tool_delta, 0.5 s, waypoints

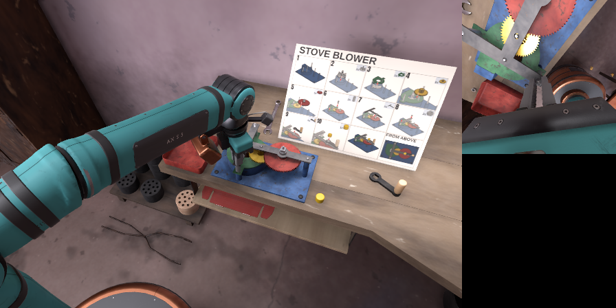R -33 679 534, 0 100 0, 43 0 -90, 12. Camera 1583, -6 77 63, 100 7 0

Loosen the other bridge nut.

R501500500499500508515
